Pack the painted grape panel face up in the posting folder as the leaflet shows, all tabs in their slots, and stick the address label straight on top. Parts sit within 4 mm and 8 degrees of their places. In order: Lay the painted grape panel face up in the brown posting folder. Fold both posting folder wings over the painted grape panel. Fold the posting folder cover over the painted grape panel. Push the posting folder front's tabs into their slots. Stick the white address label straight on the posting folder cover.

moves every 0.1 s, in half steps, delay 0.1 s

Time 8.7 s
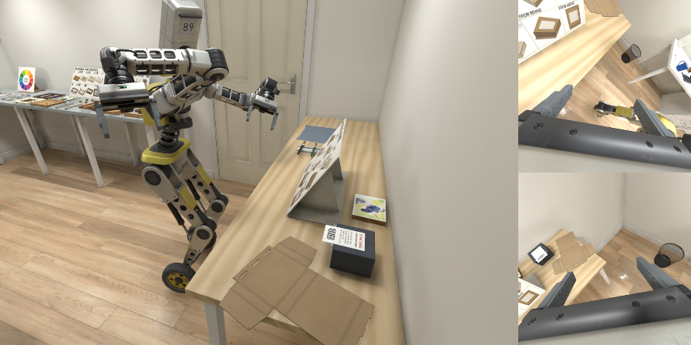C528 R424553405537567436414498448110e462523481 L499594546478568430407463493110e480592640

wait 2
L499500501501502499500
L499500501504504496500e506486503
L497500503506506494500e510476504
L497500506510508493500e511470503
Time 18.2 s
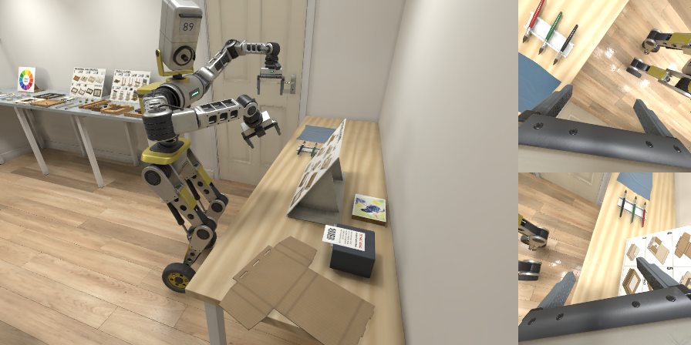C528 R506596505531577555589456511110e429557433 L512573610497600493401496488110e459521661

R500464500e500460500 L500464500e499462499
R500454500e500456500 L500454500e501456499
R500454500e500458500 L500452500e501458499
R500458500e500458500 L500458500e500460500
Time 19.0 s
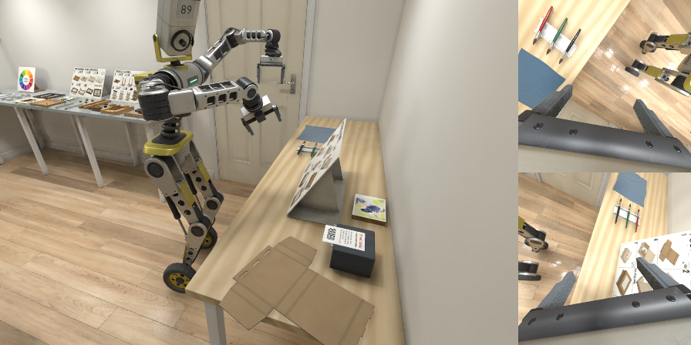C528 R506582505532577555589456511110e429543433 L512559610497600493401496488110e459507661

R500498500
hold
L500498500
B500500495
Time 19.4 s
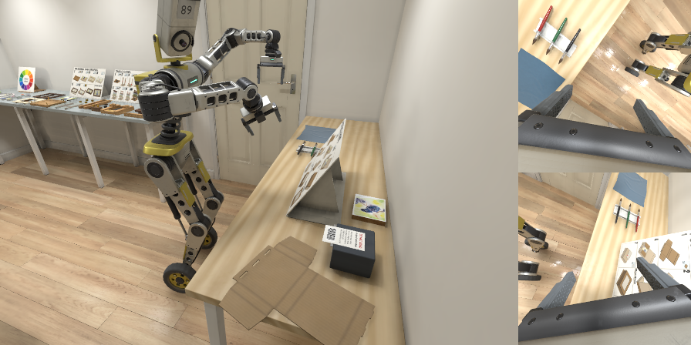C528 R506582505531577555589456511110e429543433 L512559610497600493401496488110e459508661

B500500486
B500500475
R499500499 L500500497 B500500466
B500500457
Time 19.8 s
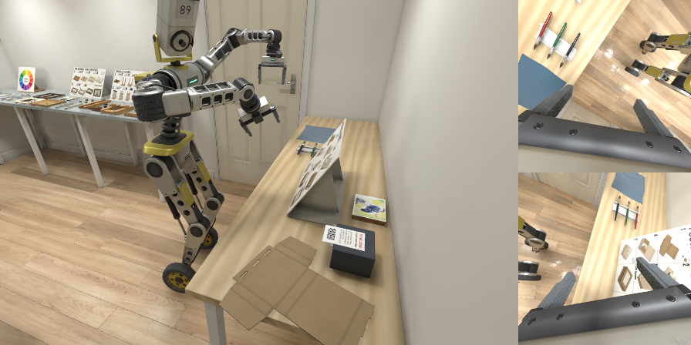C528 R504582500534577554590456507110e424543432 L514559606496600493400496492110e463508659

B500500449
R500500497 L501500498 B500500441
B500500435
B500500430
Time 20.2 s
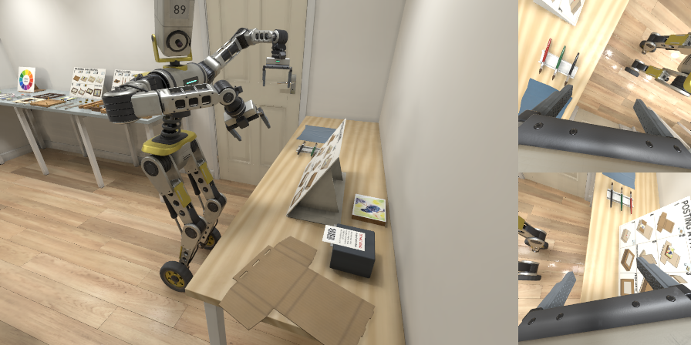C528 R493582485542577548590456493110e404543430 L519559587495600494400496508110e478508647

B500500426
B500500423
B500500421
B500500421
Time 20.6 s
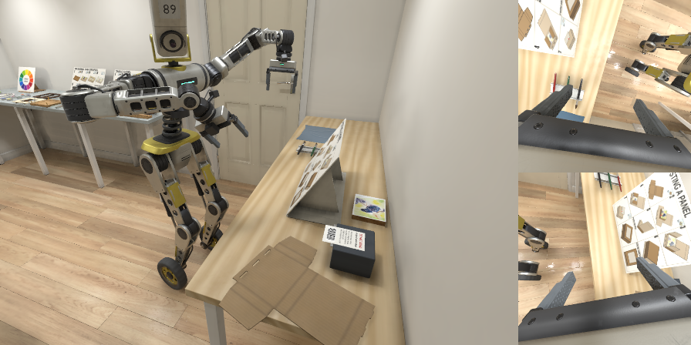C528 R474582465551577538586456473110e375543431 L523559559494600495405496530110e495508627

L498500499 B500500423
B500500426
B500500429
B500500434
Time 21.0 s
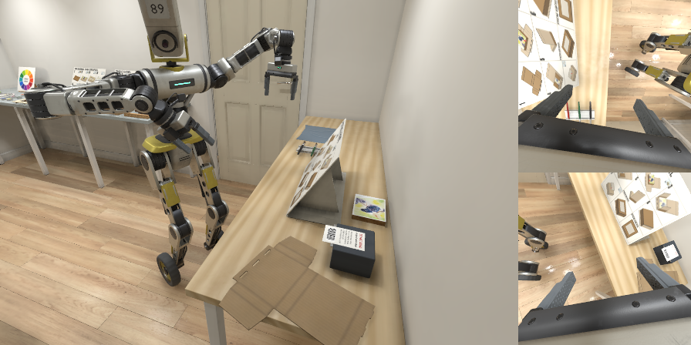C528 R449582450559577524577456453110e345543441 L519559529493600497415496552110e509507601

B500500441
B500500448
B500500456
L502500502 B500500464
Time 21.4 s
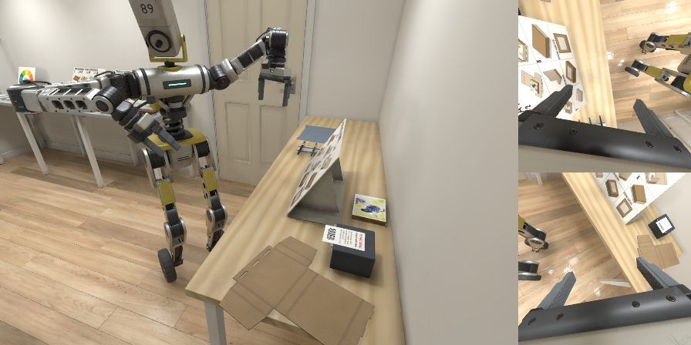C528 R428582442562577513567456440110e324543453 L511559507493600498426496567110e514507580

R502500502 B500500474
B500500484
L502500502
R502500500 B505500503
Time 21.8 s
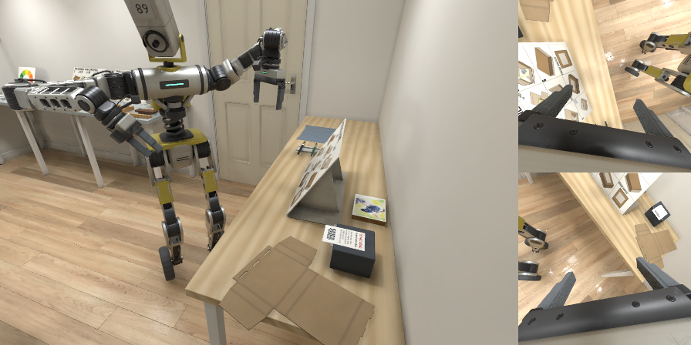C528 R418582440563577508561456434110e315543459 L506559498493600499432496573110e516508570

B515500510
B526500517
L502502496 B536501524
B545501530
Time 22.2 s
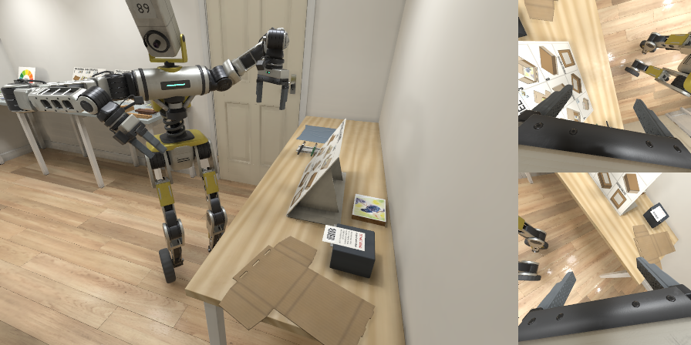C528 R424582435563577509563456436110e321543452 L511559496493600498430496571110e518508569

R502500500 L502500500 B552502534
B558502538
L502502500 B562502542
R502500500 B565503544
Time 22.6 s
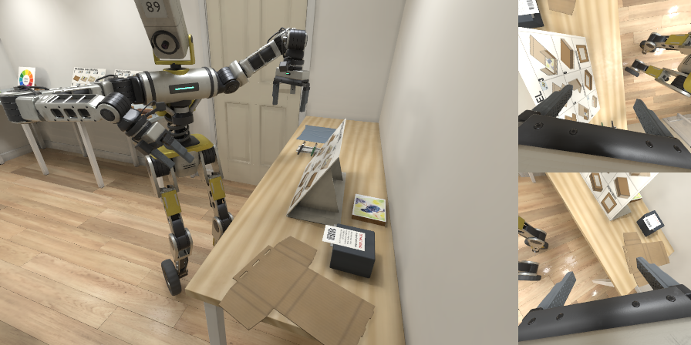C528 R448582420562577516570456443110e344543425 L528559489493600498423496563110e528508562

B566503544
B564503543
B561502542
B557502539
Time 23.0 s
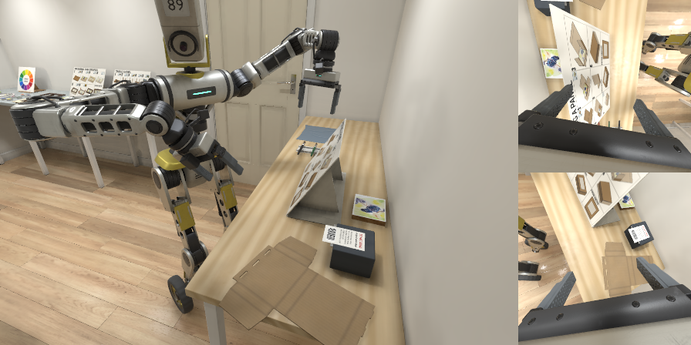C528 R482582403559577524577456453110e378543394 L552559482493600497415496552110e542508555

B552502535
B545501530
B536501524
B526501517
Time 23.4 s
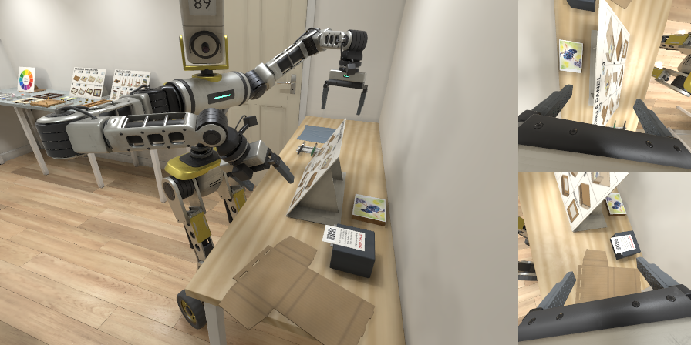C528 R511582393556577530581456462110e408543373 L572560480493600496410496543110e554508551

R496498501 L498498499 B515500511
hold
hold
hold
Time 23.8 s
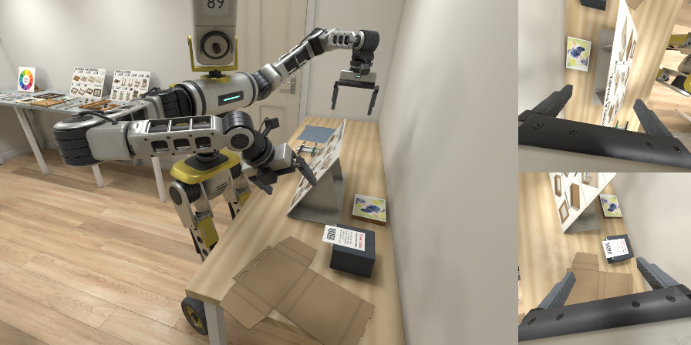C528 R521582391554577532583456465110e419543367 L578560479493600496408496539110e558508550

hold
R502502499
hold
hold
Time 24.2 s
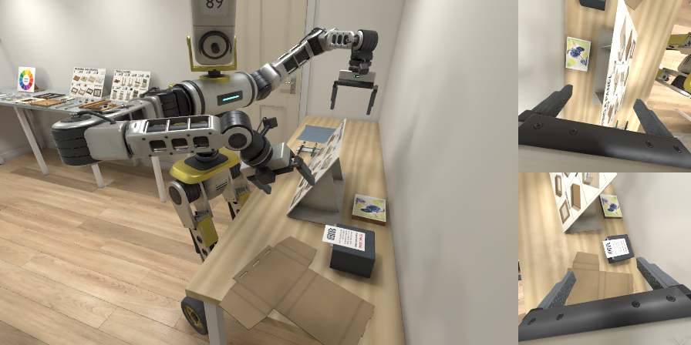C528 R520582391555577532583456465110e418543367 L578559479494600496408496539110e558508550

hold
B501500500
B502500500
hold
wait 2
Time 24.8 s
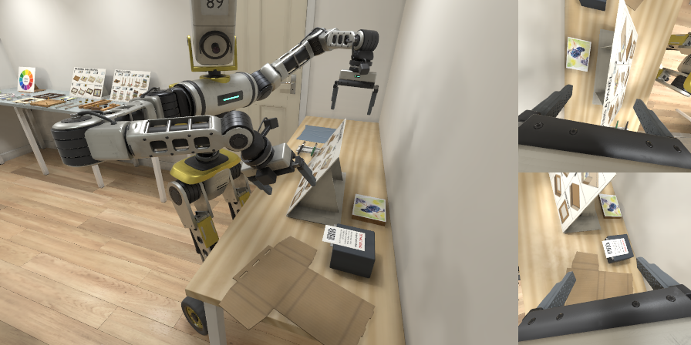C528 R521582390555577532583456465110e419543367 L578559479494600496408496539110e558508549

hold
hold
hold
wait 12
R536518511501500498460 L533506501500500500460e514518496
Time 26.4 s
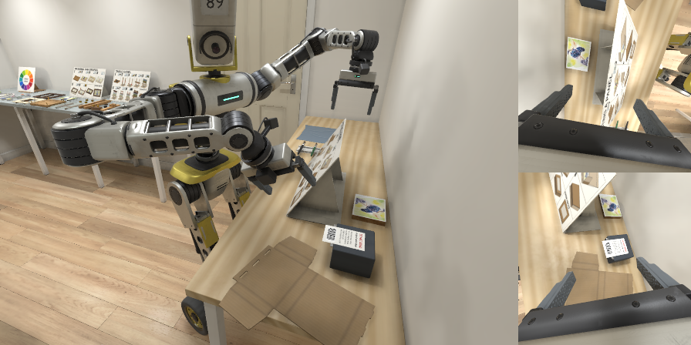C528 R521582390555577532583456465110e419543367 L578559479494600496408496539110e558508549

R573536521499498498460 L565514505500498500460e526536489
R588544526499498498460 L581522507499496502460e525538485
R587540523499500496460 L576522505498498499460
R583540522499500496460 L564524502499498498460
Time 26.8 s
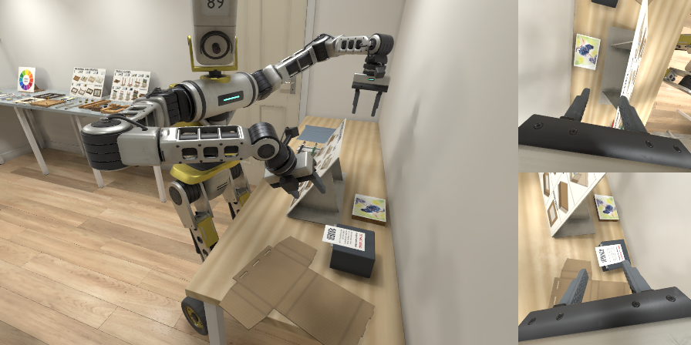C528 R536590395556576533582455466047e431545366 L592563480493600495408495538038e562514547

R585540523499498496467 L558532502500498500470
R587542523499498496500 L549546504500498500500
R586542525499500496500 L537554501
R584540525499500496500 L525564499e514532496
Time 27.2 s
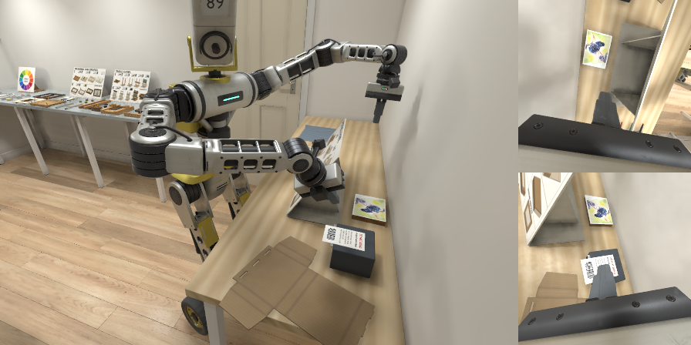C528 R555599400557575533582452467000e450549369 L604571480493600495407496537000e565518542

R585540523499500496500 L517572499e515540500
R585540523499500496500 L508580500
R583540524499498496500 L504584499
R578538527 L502586499
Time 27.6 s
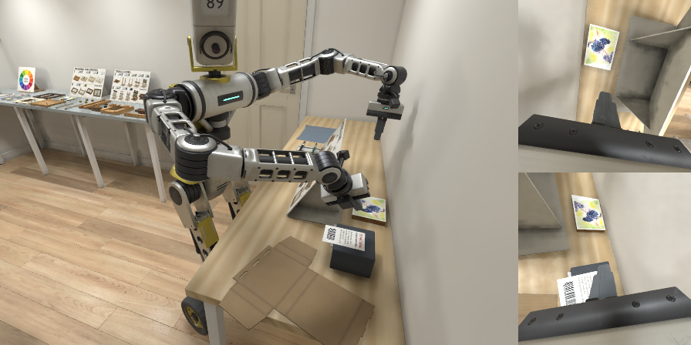C528 R573608405559574533581450468000e468556377 L607587480493600495407496537000e568526542

R570536533499500496500 L501586498
R562534539 L501586498
R552532544 L501586498
R541528552 L502586499e507526483
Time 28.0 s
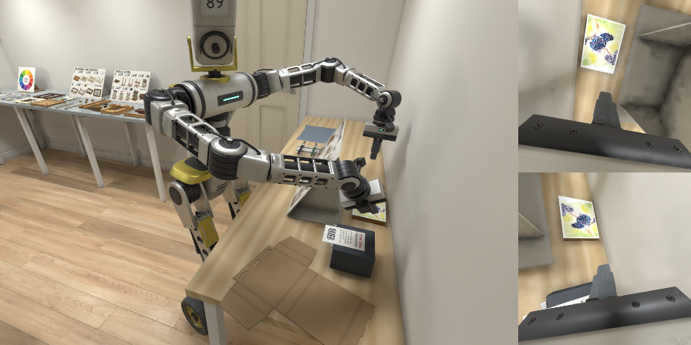C528 R588616413560572534580449469000e483563390 L607607480493600495407496537000e571533540

R532526555 L502584499
R521526550 L502574499
R514528544 L502564499
R508530536 L505552497
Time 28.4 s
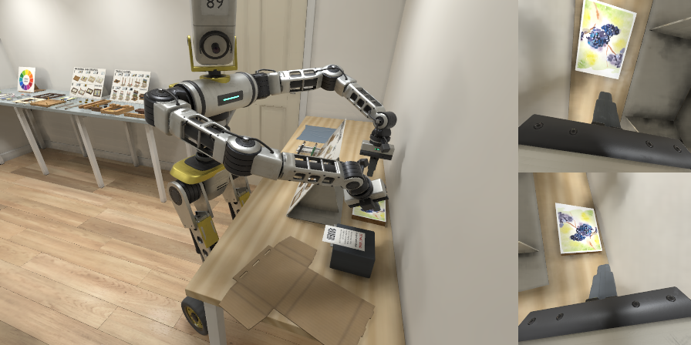C528 R594622424560572534580448468000e490566402 L608625479493600495407496537000e572540536

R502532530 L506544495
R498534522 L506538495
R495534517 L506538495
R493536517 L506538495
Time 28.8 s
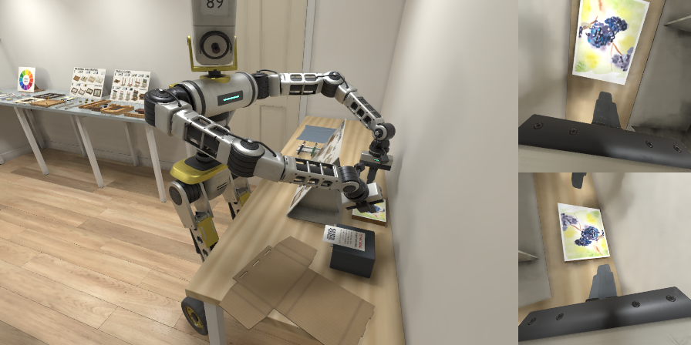C528 R595629430560572533580448468000e492570407 L609634479494600495407496537000e573546532

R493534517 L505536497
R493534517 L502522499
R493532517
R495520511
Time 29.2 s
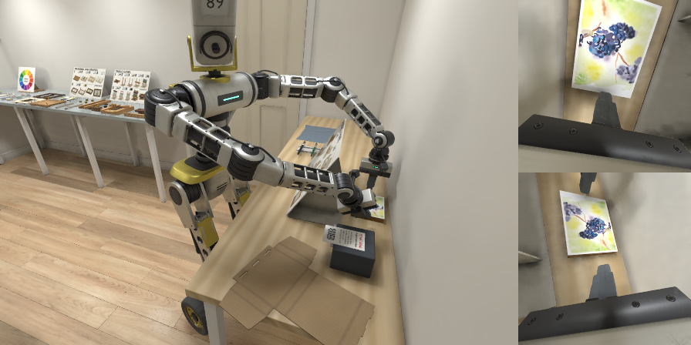C528 R593637434560572533580448468000e492574409 L610640478494600494407496537000e573550529

hold
hold
L507498519
R501500498 L512498537499500502500
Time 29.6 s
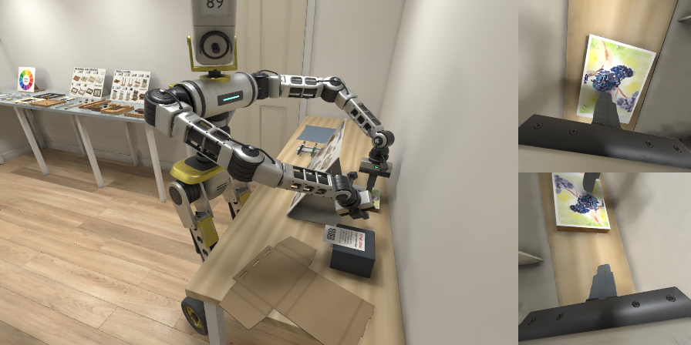C528 R593639435560572533579448468000e491575410 L610640478494600494407496537000e573550529

L512498543
L512500543501502502500
L513500541
L513500539
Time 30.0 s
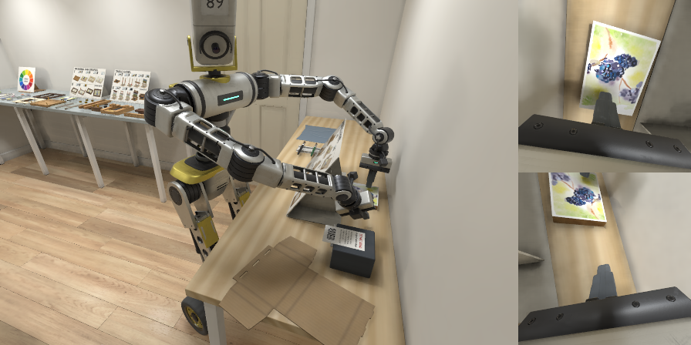C528 R593639435560572533580448468000e492575410 L613640488492600495408495538000e573550535

L509500526
hold
hold
R496508505501500502500 L501502525499500504500
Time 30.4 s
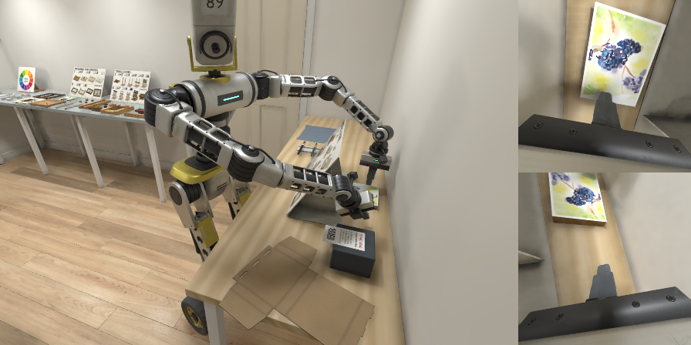C528 R593639435560572533579448468000e492575410 L614640492492600495408495538000e572551538

R494516513503500505500 L500504548498500506500
R493518517505500506500 L499512546
R492518514504500507500 L497518526499500504500
R492518512504500507500 L494516505
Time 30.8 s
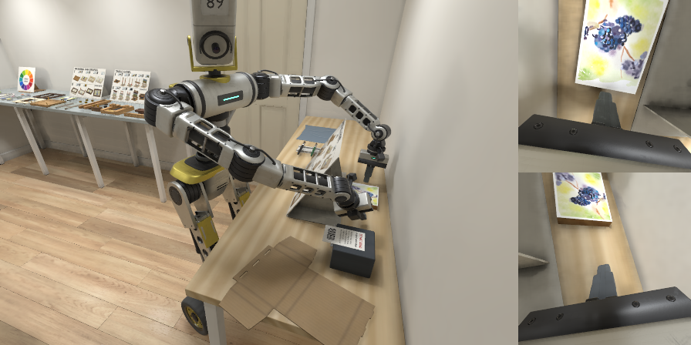C528 R591642438558574535581452467000e492577412 L614642500489599494408492538000e571551543

R494516513505500506500 L493512488
L489506472
L488502463e505494476
R500500500 L486500456
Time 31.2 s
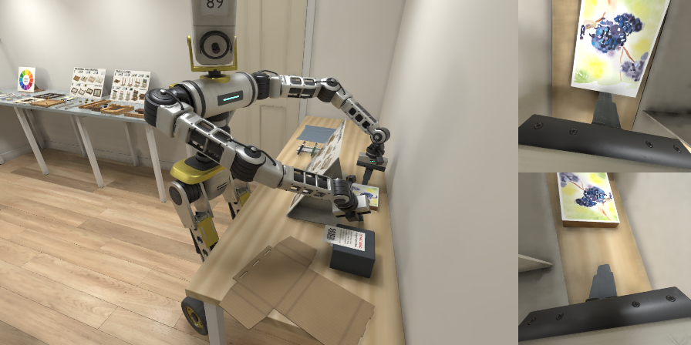C528 R590644439555575537583455466000e493578415 L612644497488599494408491538000e572553541

L484502454
L485502452
L485502452
L485500452
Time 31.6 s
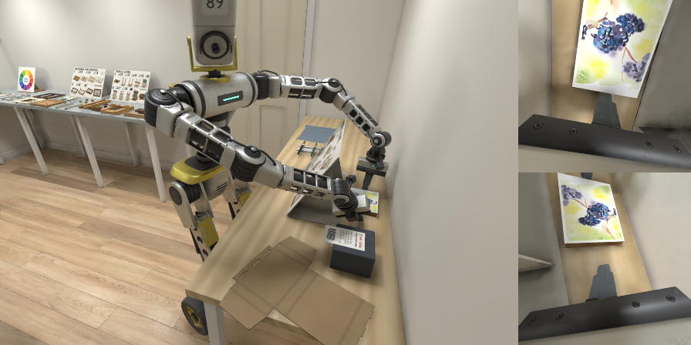C528 R590644439555575537583455466000e493578415 L609644486488599494408491538000e572552535

L484500454
L487502465
L494502479
L496500484
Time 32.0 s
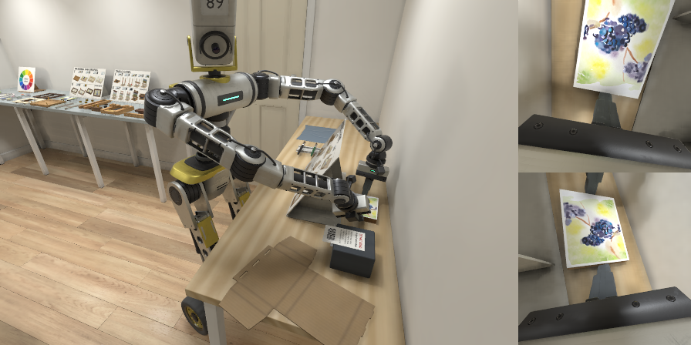C528 R590644439555575537583455466000e493578415 L606645478488599494408491538000e573553529

L494500484
L494500486
hold
hold
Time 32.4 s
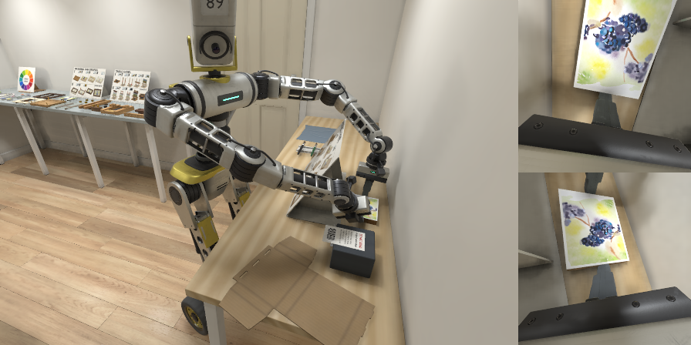C528 R590645438555575536583455466000e492578415 L606645476489599495408491537000e573553527

R503484511502498501500 L497482489
R505468512 L496466486498498501500
R506456508502496501500 L496456486
R506452493500496500500 L500454494498498499500
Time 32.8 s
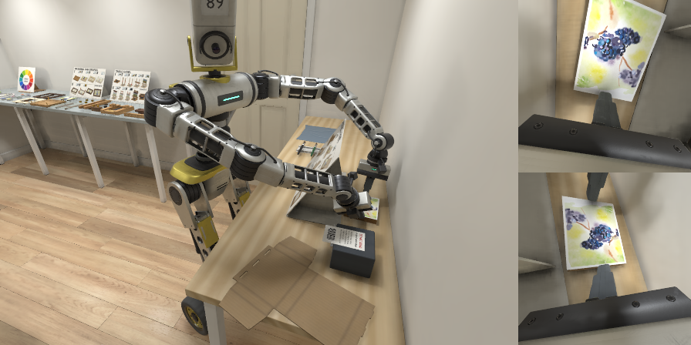C528 R591640440555575537583456467000e493576413 L605640474488599494407491537000e573551527

R506442487 L503442490498498499500
R507432483500498500500 L504432487500496500500e499462502
R506428481500496500500 L503428484e499460496
R504430480 L499432481500496500500
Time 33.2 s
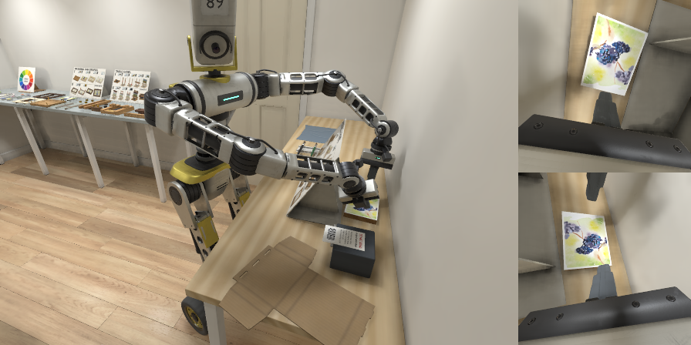C528 R592626436554575538584456469000e493569408 L606626472489599493407492535000e573544529

R496440472 L495442474
R488452461 L488452461
R478468446 L481466444501504502500
R469482435500504500500e466484446 L474480432502506501500
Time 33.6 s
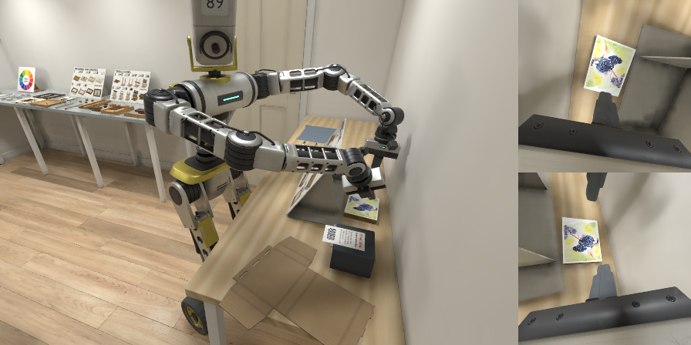C528 R591614429553575538584456469000e491562401 L604614465489599493406492534000e572538527

R463490427500506500500e459484442 L468492424500506500500
R457494425502506501500 L465496421500506500500
R456498424500506500500 L465496421500506500500
R456496424500506500500 L465496421498508499500
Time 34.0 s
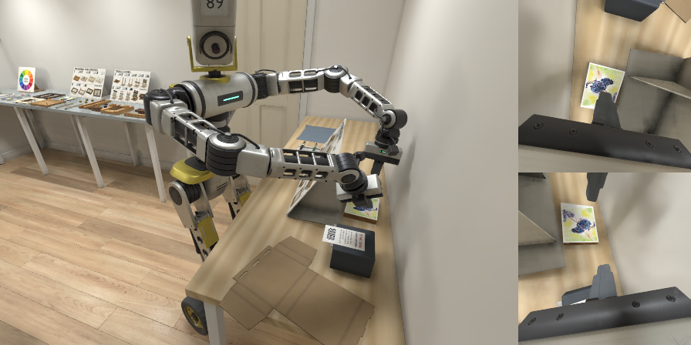C528 R582612413555575536583456465000e482560389 L597612448488599494408491538000e571538514

R453498426500508500500 L462498422498508499500
R451500427500510500500 L462498422500508500500
R448500428500510500500 L460498422500510500500
R446500430500510500500 L458500423500510500500
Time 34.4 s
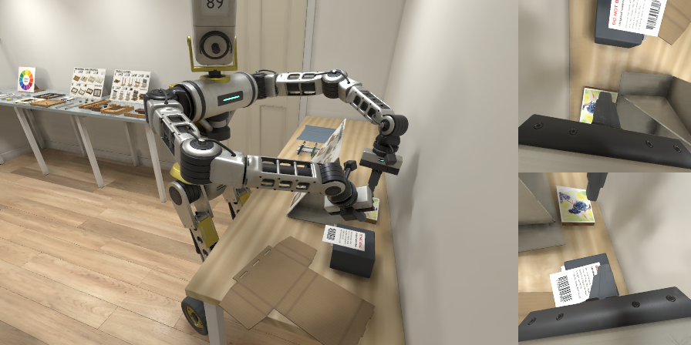C528 R571612396558575532580455460000e470559379 L588612431488599495411491544000e567540500

R444500434500510500500 L455500426500510500500
R442502435500510500500 L452500428498510499500
R439502438499508502500 L449502433498510499500
R433502445499508502500 L443502439498508501500
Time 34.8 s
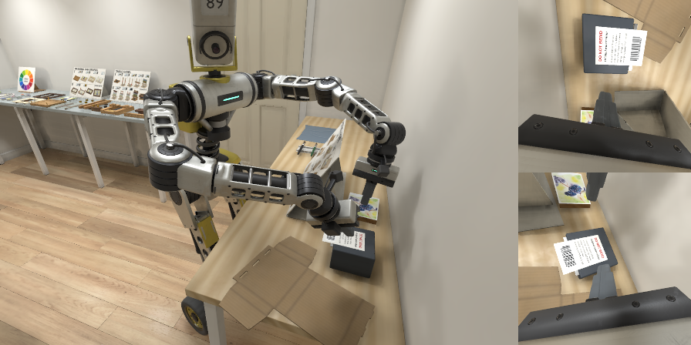C528 R558612382560575527577455454000e456559372 L578612414487599495414491551000e559543484

R429502450500508500500 L437504444496506501500
R426504453500506500500e430488484 L434504449496506501500
R423504457499506502500e431490488 L431502453495506503500
R422504460499506502500e425492493 L428504454497506503500
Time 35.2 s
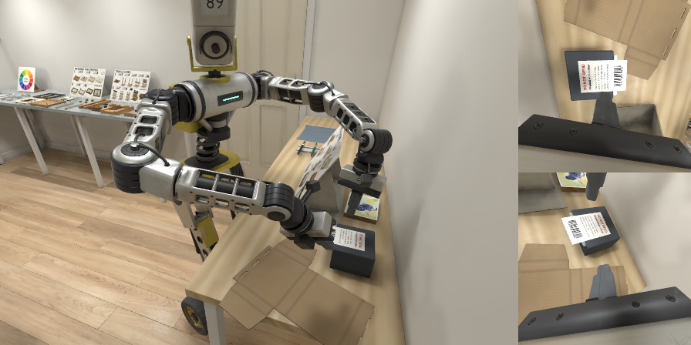C528 R542612371561575524574455450000e440557367 L564612403486599494417492556000e551546475

R421506462499506502500 L427506458498506501500
R423508465499506502500 L428510462498504501500
R426516474 L434516470495504503500
R432524484500504500500 L437524479e485500487
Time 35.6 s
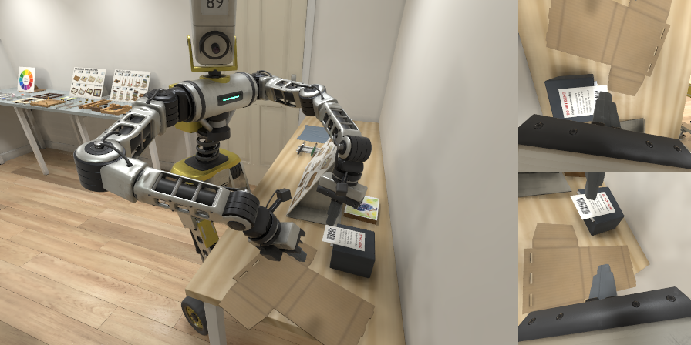C528 R525614363562576520572456447000e424556366 L548614394484598492420492559000e544547468

R437534494 L440532491497502503500
R441540501499502502500 L444540500497502503500
R445548509499502502500 L448548508495502503500
R448552514 L450550513
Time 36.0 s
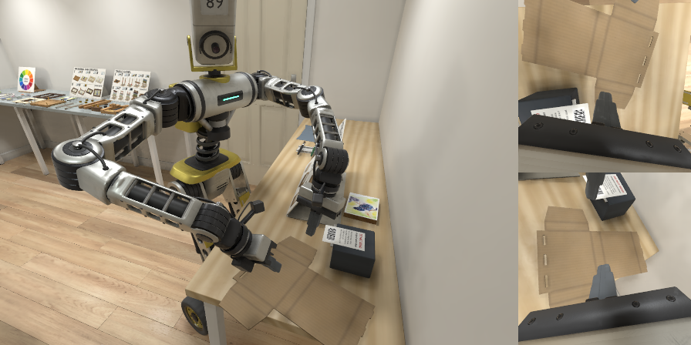C528 R511622362562576519571456445000e412556368 L534622392482598490421491561000e542548467

R452550515500502500500 L454550514
R459548513 L461548512
R472548509 L472546509499502502500
R484544504 L484544504
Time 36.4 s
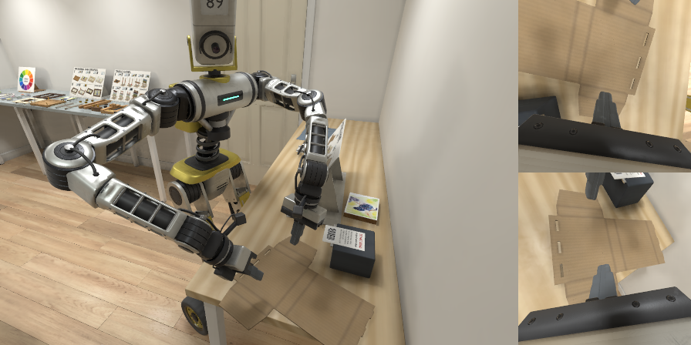C528 R501633365562576518571456445000e405558371 L525633395481598489421492561000e543552468

R493542502 L494542500
R498538501 L498538499
R500522500 L500522500
L502506501
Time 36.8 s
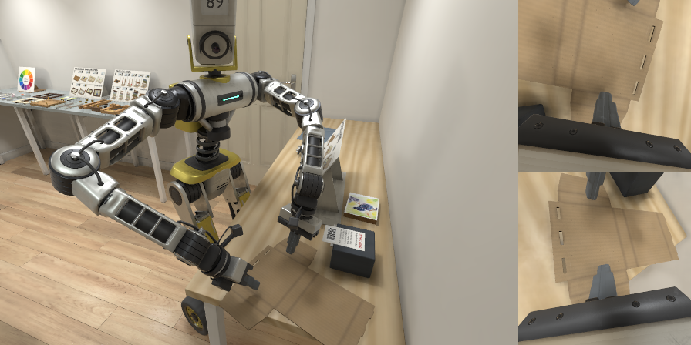C528 R500642366562576518571456445000e406561371 L524642395480597489422491562000e541558467

hold
R500500500
R500496500 L500496500
R502470501 L500470500
R504442499 L504444499
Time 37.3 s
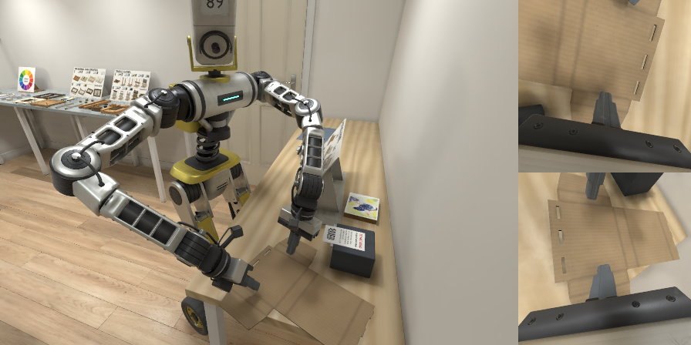C528 R500641365562576518571456445000e406562371 L524642395481597489422491562000e541558467

R518430495 L518432495
R537432488 L536434490
R561438485500498500500 L558440486500498500500
R576446483e559492482 L573446486500496500500
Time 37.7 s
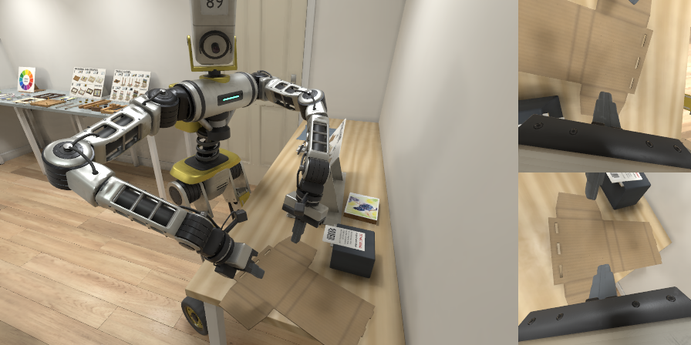C528 R504628364562576518571456445000e406557370 L528628394481597489422492562000e544550468

R584454491500496500500 L581454495502496499500
R587464503500496500500 L581464507502496499500
R590478520500494500500 L583478524503496497500
R592486533501494498500 L585488537503496497500
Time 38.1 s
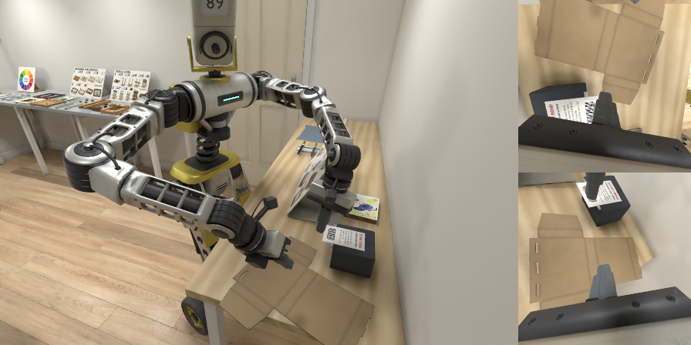C528 R522617362561577520572456446000e420557367 L545618393482598489420492559000e544548469

R592492542501494498500 L585494546505494497500
R590496547501494498500 L585496550505494497500
R589498551501492498500 L582498555505494497500
R586498554501492498500 L578500560503492497500
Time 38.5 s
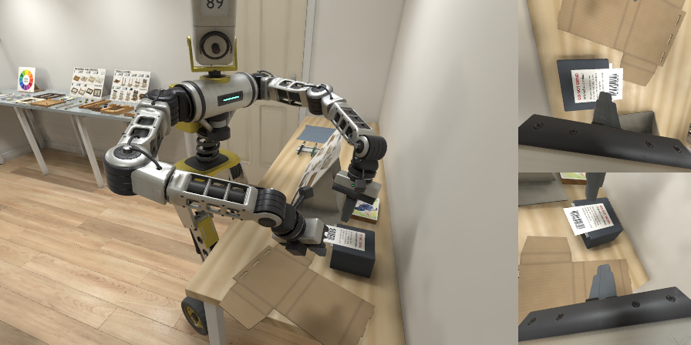C528 R542615371561576523575456450000e439559367 L564616403484598491417491556000e551548475

R581498559500492500500 L572500567503492497500e538482547
R575500566500492500500 L565500571505492497500
R568502572501490498500e575500530 L556502579505492497500
R565502577501490498500 L549506587505490497500
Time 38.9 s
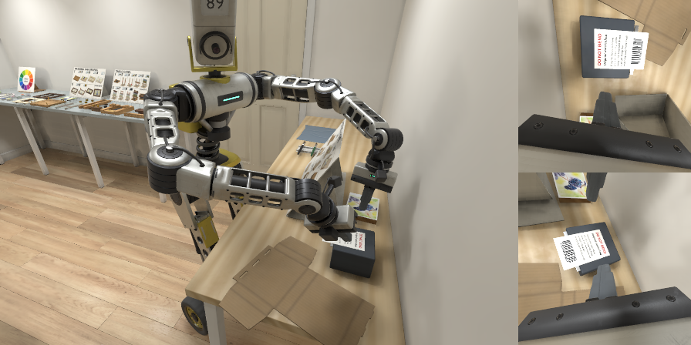C528 R561615384559576528578456455000e457560372 L580616417487599493414492550000e560545485

R560504578501490498500 L544506592502490499500
R555508577500490500500 L542506592500490500500
R551508575500492500500 L539508593500492500500
R548508577500494500500 L538510592502492501500
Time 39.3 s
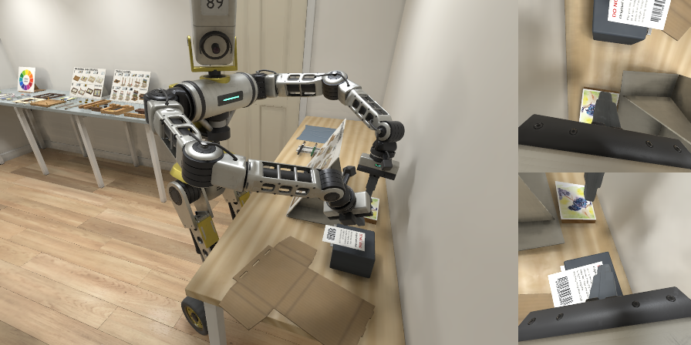C528 R574616401557575533581456461000e472561381 L590617437488599494410492544000e569541503

R544510576500494500500 L534512591502494501500
R543512575501494498500 L534512591500494500500
R539514574501496498500 L534514589500494500500
R535516571500496500500 L532516584e501498559
